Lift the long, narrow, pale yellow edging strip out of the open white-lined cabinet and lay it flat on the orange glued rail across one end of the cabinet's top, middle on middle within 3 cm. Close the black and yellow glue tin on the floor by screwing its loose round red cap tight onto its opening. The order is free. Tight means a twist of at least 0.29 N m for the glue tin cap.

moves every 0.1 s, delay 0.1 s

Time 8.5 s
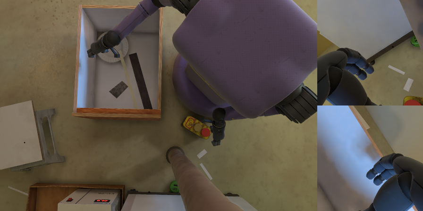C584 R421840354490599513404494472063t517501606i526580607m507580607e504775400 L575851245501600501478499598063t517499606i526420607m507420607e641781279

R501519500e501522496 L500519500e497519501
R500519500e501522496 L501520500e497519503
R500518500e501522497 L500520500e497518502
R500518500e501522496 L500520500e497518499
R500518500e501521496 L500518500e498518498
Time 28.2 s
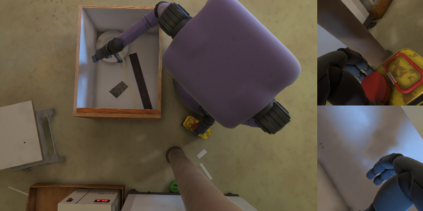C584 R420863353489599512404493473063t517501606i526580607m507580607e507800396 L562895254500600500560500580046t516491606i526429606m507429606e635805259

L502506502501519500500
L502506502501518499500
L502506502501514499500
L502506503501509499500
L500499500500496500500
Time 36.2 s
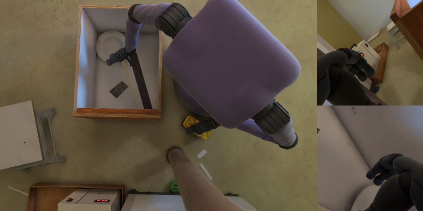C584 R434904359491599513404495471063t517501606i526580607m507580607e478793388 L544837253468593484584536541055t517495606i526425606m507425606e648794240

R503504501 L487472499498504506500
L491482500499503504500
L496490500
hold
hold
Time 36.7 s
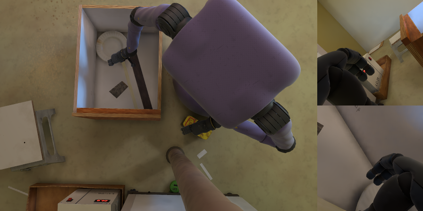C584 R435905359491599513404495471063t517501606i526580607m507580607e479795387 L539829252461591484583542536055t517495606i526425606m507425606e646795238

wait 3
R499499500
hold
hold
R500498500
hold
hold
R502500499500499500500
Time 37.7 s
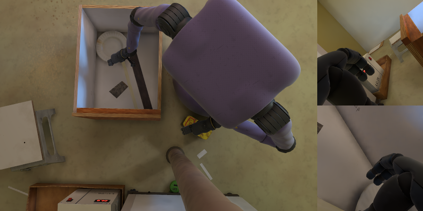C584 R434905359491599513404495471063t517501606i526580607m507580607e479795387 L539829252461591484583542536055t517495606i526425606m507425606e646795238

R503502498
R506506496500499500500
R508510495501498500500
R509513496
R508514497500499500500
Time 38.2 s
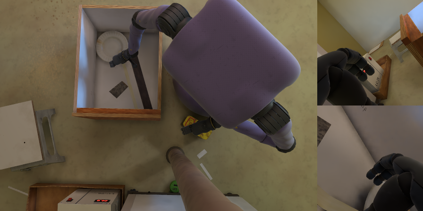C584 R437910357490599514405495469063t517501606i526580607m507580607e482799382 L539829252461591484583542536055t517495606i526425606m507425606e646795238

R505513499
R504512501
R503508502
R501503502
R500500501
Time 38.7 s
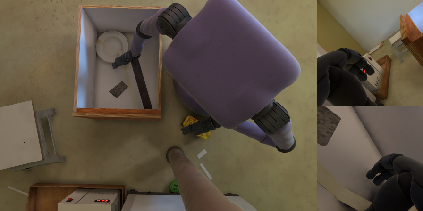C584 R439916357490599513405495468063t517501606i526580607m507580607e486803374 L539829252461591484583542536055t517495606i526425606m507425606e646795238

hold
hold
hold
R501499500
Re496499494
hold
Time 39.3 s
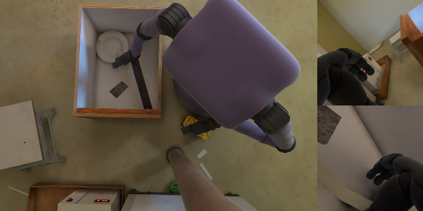C584 R439916357491599513405495468063t517501606i526580607m507580607e485803372 L539829252461591484583542536055t517495606i526425606m507425606e646795238

Re493498494
hold
Re494498494
hold
R500498500e495499493
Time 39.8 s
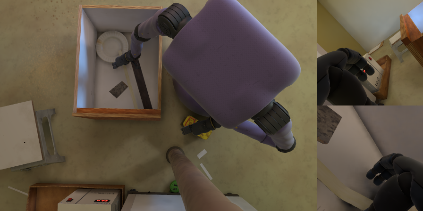C584 R439916357490599513405495468063t517501606i526580607m507580607e482802371 L539829252461591484583542536055t517495606i526425606m507425606e646795238

Re495499492
hold
Re497500494
hold
R501498499e496499492
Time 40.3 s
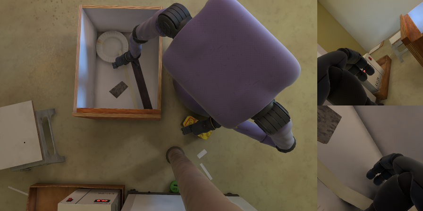C584 R439916357490599513405495468063t517501606i526580607m507580607e480802368 L539829252461591484583542536055t517495606i526425606m507425606e646795238

Re497500491
R500499500
R500501503
R500501504
R500501504
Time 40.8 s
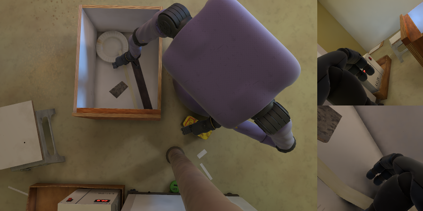C584 R439917358490599513405495468063t517501606i526580607m507580607e481803365 L539829252461591484583542536055t517495606i526425606m507425606e646795238

R500501503
hold
R500500500
hold
R502499500e513506494
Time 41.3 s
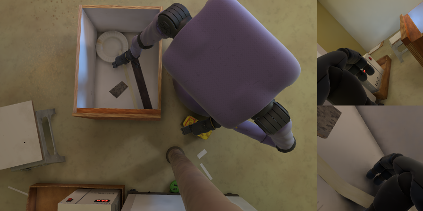C584 R439918359490599514405495468063t517501606i526580607m507580607e487806362 L539829252461591484583542536055t517495606i526425606m507425606e646795238

Re509504496
hold
hold
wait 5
Rt499492500i500488500m500488500
Rt499488499i500485501m500485501
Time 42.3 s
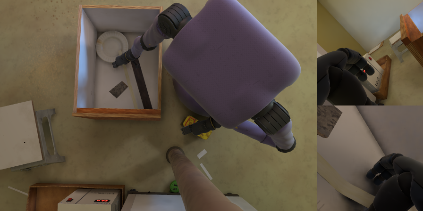C584 R438918359490599514405495468062t516501606i526579607m507579607e489807361 L539829252461591484583542536055t517495606i526425606m507425606e646795238

Rt499488497i500483498m500483498
R500497500t500498499i500481495m500481495
Rt501503501i500482494m500482494
Rt501505501i500483493m500483493
Rt501504501i500486495m500486495
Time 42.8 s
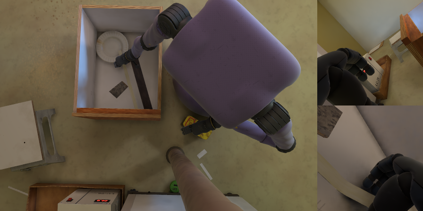C584 R439918359490599514405495468043t516492605i526551602m507551602e489807361 L539829252461591484583542536055t517495606i526425606m507425606e646795238

Ri500487495m500487495
Rt500501500i500490496m500489496
hold
hold
Rm500499499
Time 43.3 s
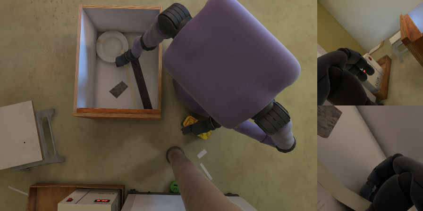C584 R439918359490599514405495468022t517496605i526534595m507534595e489807361 L539829252461591484583542536055t517495606i526425606m507425606e646795238

hold
hold
Rt502518500i500498497m500498497
Rt504531501i500498498
Rt503533498i500498498m500497497
Rt503536493i500496496m500494495
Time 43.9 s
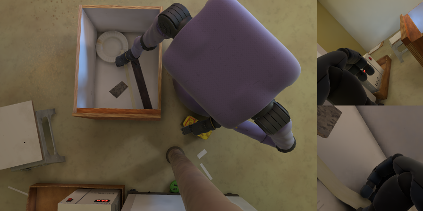C584 R439918359491599514405495468014t518505607i526535595m507535595e489807361 L539829252461591484583542536055t517495606i526425606m507425606e646795238

R500498500t502537492i500493494m500491492
Ri500489490m500488489
hold
Rt502525493i500488488m500488488
Rt503524491i500490490m500489489
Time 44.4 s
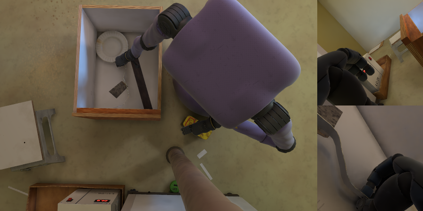C584 R438918359490599514405495468000t518522605i526531592m507531592e489807361 L539829252461591484583542536055t517495606i526425606m507425606e646795238

Rt503526489i500490491m500489490
Rt503527489i500491492m500490491
Ri500492493
Ri500493494m500490492
Ri500494495m500491492
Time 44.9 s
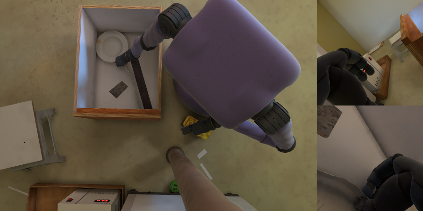C584 R438918359490599514405495468000t519522605i526531592m507531592e489807361 L539829252461591484583542536055t517495606i526425606m507425606e646795238

Re491496504
R500495500
R497490499
R496485498
R495479497
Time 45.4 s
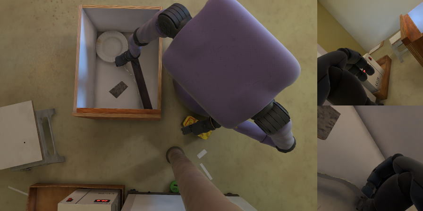C584 R438915359490599514405495468000t519522605i526531592m507531592e478801368 L539829252461591484583542536055t517495606i526425606m507425606e646795238

R493473497
R491467496
R489460496
R487456495
R487453495499499500500
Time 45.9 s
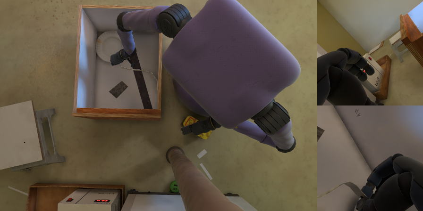C584 R432897357490598514405495468000t519522605i526531592m507531592e461783380 L539829252461591484583542536055t517495606i526425606m507425606e646795238

R489451494498498500500
R491449493497496501500e485461522
R495448491495493502500e490461523
R499447490494491503500e496462526
R501446490493489503500e500463526
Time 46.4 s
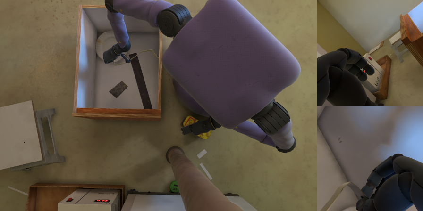C584 R428870353486599506409490460000t519522605i526531592m507531592e454761394 L539829252461591484583542536055t517495606i526425606m507425606e646795238

R502445490492489503500
R502446490492489504500
R502446490492488504500
R502446489492488504500
R504447488492488504500
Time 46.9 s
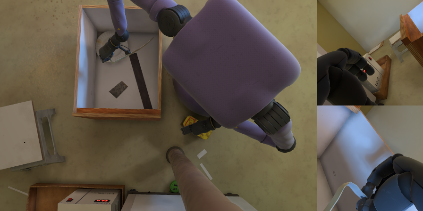C584 R429841347480597489420477444000t519522605i526531592m507531592e459741409 L539829252461591484583542536055t517495606i526425606m507425606e646795238

R506449485491488505500
R509451482491487506500
R512454480490487506500
R513455479489487507500
R513456478489486507500e514490510
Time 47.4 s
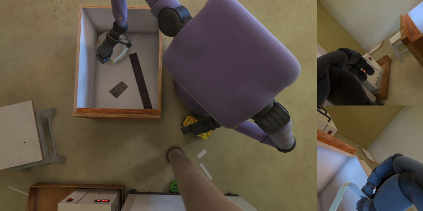C584 R434815337474591467438458433000t519522605i526531592m507531592e467728416 L539829252461591484583542536055t517495606i526425606m507425606e646795238

R514457477490486507500
R514456477490486507500
R515456478489486507500
R514456478489486507500
R514456477489486507500
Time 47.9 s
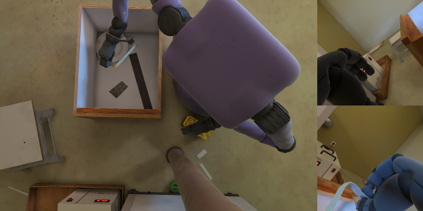C584 R441792324475579444463438430000t519522605i526531592m507531592e474724421 L539829252461591484583542536055t517495606i526425606m507425606e646795238

R514457476489486507500
R514460476488487507500
R513467478489489506500
R511477482491491504500e488501493
R508483485493493503500e484494489
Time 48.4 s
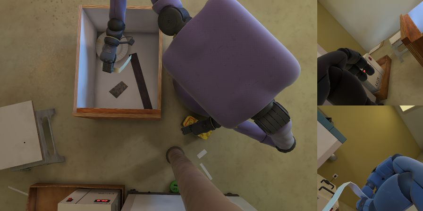C584 R447773312481564425486423438000t519522605i526531592m507531592e473723420 L539829252461591484583542536055t517495606i526425606m507425606e646795238

R508485486494494503500e482490485
R508485486494494503500e483491485
R509484485493494503500e484496486
R509484484492493503500e483499485
R510484483492493503500e483502484
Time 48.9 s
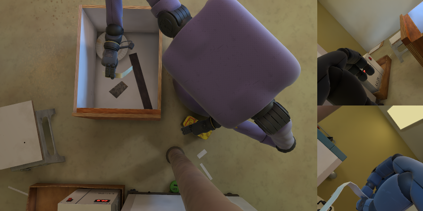C584 R452765304488553416497415447000t519522605i526531592m507531592e464719412 L539829252461591484583542536055t517495606i526425606m507425606e646795238

R510484483492493503500e484503485
R510484483492493503500e484504484
R510484483492493503500e484504483
R510483483492493504500e485504484
R510483483492493504500e485505482
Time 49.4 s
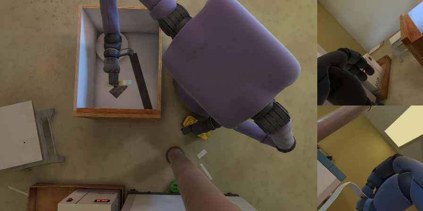C584 R456757294496539408508408461000t519522605i526531592m507531592e456719404 L539829252461591484583542536055t517495606i526425606m507425606e646794238

R510483483492493503500e486504483
R512482482491492503500e484501478
R517481478491491503500e481492466
R524482476491490503500e479485456
R531488475494491502500
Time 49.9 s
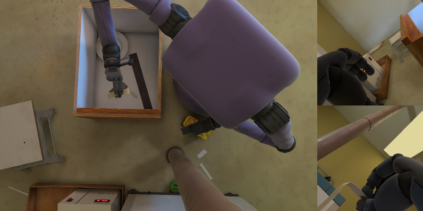C584 R464748283508525403518404477000t519522605i526531592m507531592e447717389 L539829252461591484583542536055t517495606i526425606m507425606e646795238

R536492477496492501500
R538497479499492501500
R539498479500493500500e490501460
R540498480500493500500
R539499481500493500500
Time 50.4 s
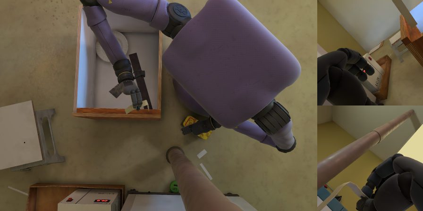C584 R484746271522522405522404483000t519522605i526531592m507531592e441714367 L539829252461591484583542536055t517495606i526425606m507425606e646794238

R536498482500494500500
R530498485500495500500e498507467
R521499490500496500500e498509480
R513499495e498508490
R506498498
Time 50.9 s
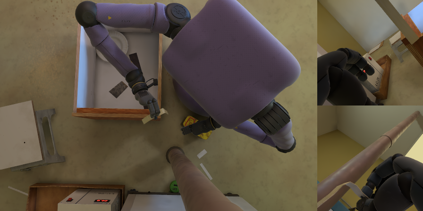C584 R498746263529522407523404485000t519522605i526531592m507531592e440717353 L539829252461591484583542536055t517495606i526425606m507425606e646794238

hold
hold
hold
hold
R501499501
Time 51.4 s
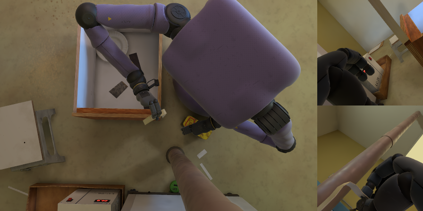C584 R498746263530522407523404485000t519522605i526531592m507531592e440717353 L539829252461591484583542536055t517495606i526425606m507425606e646795238

hold
hold
hold
R499499501
R494497504
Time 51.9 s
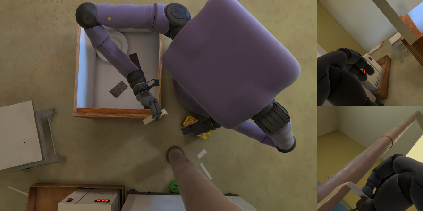C584 R498746263530522407523404485000t519522605i526531592m507531592e440717353 L539829252461591484583542536055t517495606i526425606m507425606e646795238

R485495507500502500500e501494515
R476493511500504501500e503490523
R471491515500505501500e504491533
R468488518500505500500e506494539
R468487520500505500500e508494539
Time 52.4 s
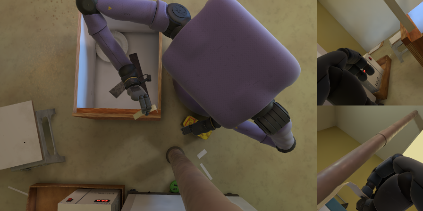C584 R485742270523522405522404483000t519522605i526531592m507531592e442713368 L539829252461591484583542536055t517495606i526425606m507425606e646795238

R471488520500506500500e510496537 Le499498500
R475489519500505500500e510499535
R479491517500504500500e510503531
R484491515500504500500e510503524
R490493512
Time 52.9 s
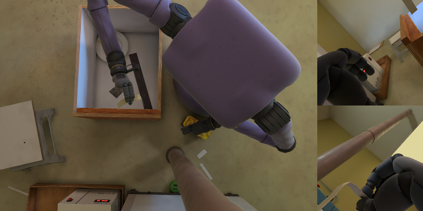C584 R472738279515522404520404481000t519522605i526531592m507531592e448713387 L539829252461591484583542536055t517495606i526425606m507425606e646795238

R494494509500501501500
R496496506500501501500
R498498502500501500500
hold
hold
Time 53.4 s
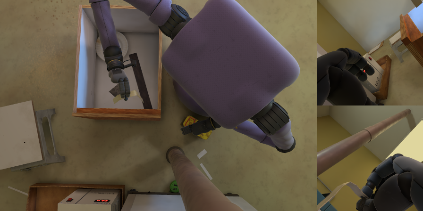C584 R469737281513522403520404481000t519522605i526531592m507531592e449715392 L539829252461591484583542536055t517495606i526425606m507425606e646795237

hold
hold
hold
R502498501
hold
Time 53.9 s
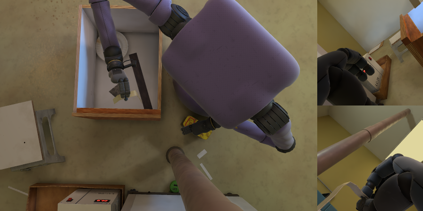C584 R470736282513522403520404481000t519522605i526531592m507531592e449715392 L539829252461591484583542536055t517495606i526425606m507425606e646795237

hold
hold
hold
hold
hold
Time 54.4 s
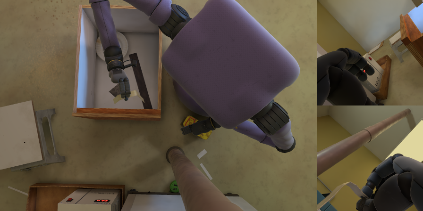C584 R470736282513522403520404481000t519522605i526531592m507531592e449715392 L539829252461591484583542536055t517495606i526425606m507425606e646795237

hold
hold
R499499501500501500500
R495499503500503501500
R490499505500505502500e503503507
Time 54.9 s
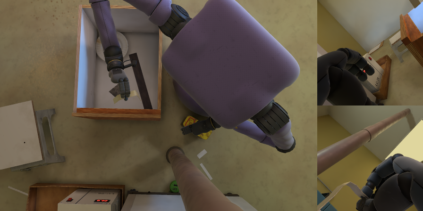C584 R469737282511522403520404481000t519522605i526531592m507531592e450715393 L539829252461591484583542536055t517495606i526425606m507425606e646795237

R485500507500508502500e504504509
R482501509500510502500e506505513
R480502511500511501500e507508514
R479503510501511501500e508511515
R481502511500510500500
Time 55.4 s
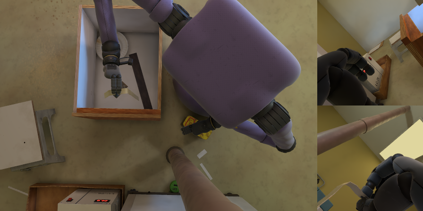C584 R458738286494522403519405477000t519522605i526531592m507531592e454720401 L539829252461591484583542536055t517495606i526425606m507425606e646794238

R484504510500510500500e508517514
R486504508500509499500e506518511
R489504506500507499500e505519507
R493504505499505499500e502519507
R495504503499504499500e501519504
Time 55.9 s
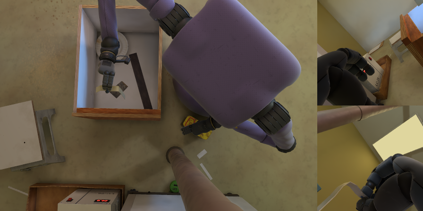C584 R451741289480522404514404475000t519522605i526531592m507531592e457728406 L539829252461591484583542536055t517495606i526425606m507425606e646794238

R497503502500503499500e501516503
R499501501e501511502
R501499501500501500500e500508501
Re500506501
hold
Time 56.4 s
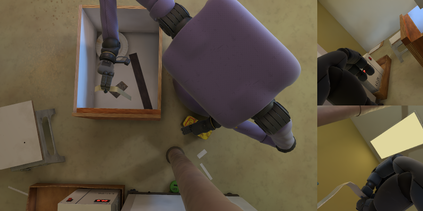C584 R449743289477522405512404475000t519522605i526531592m507531592e457731407 L539829252461591484583542536055t517495606i526425606m507425606e646794238

hold
hold
R505498499500499500500
R510498496
R516497490500498500500e502542500
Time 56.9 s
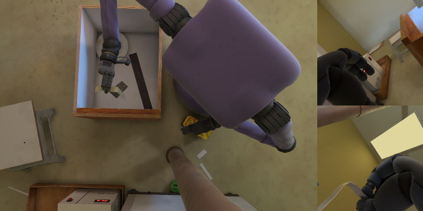C584 R451743288478522405512404475000t519522605i526531592m507531592e457736407 L539829252461591484583542536055t517495606i526425606m507425606e646794238

R522497485500497500500e502554494
R529496481500496500500e501559484
R533496479500495500500e500555476
R534497476500494500500e495544470
R534498476500492500500e492531466
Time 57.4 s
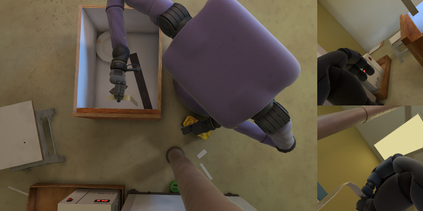C584 R466742277486522403514404476000t519522605i526531592m507531592e457762398 L539829252461591484583542536055t517495606i526425606m507425606e646795238

R534500475500490500500e490524465
R533500476500489500500e491520464
R533501477500489500500e492517465
R534502480500488500500e495515466
R534504485500489500500e499515472
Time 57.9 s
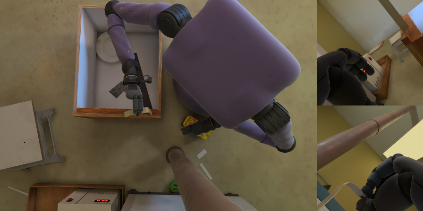C584 R485743264506522403518404480000t519522605i526531592m507531592e453772379 L539829252461591484583542536055t517495606i526425606m507425606e646795238

R534506490500489500500e502516476
R531506494500490500500
R527506497500492500500
R520503499500494500500
R513502500500496500500
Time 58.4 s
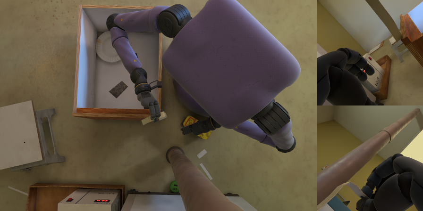C584 R501746261522522405522404483000t519522605i526531592m507531592e454779370 L539829252461591484583542536055t517495606i526425606m507425606e646795238

R506500500500498500500
hold
hold
hold
R502498500
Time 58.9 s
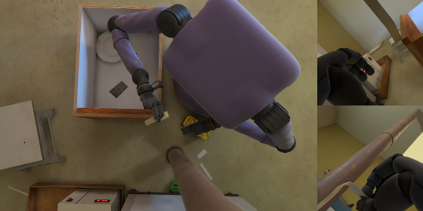C584 R502747261524522405522404483000t519522605i526531592m507531592e455780370 L539829252461591484583542536055t517495606i526425606m507425606e646795238

R504497499
R508494497
R510494496500499501500
R511498497500500501500
R510504499
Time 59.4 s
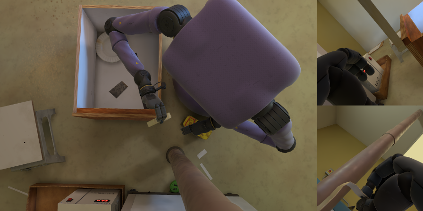C584 R506746259524522405523404483000t519522605i526531592m507531592e452777365 L539829252461591484583542536055t517495606i526425606m507425606e646795238

R509513503500502500500
R506522507500503500500e517519513
R504527510500505500500e524524520
R503530511501506500500
R502530512500507500500
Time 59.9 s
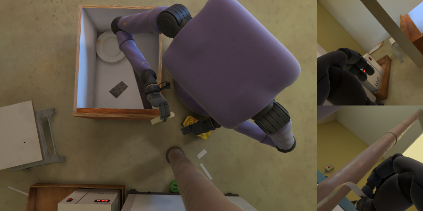C584 R508758263517522404521404482000t519522605i526531592m507531592e461787373 L539829252461591484583542536055t517495606i526425606m507425606e646795238

R500529512500508501500
R498529512500510501500
R496527513500512500500
R494526513500513500500
R492525512500514501500
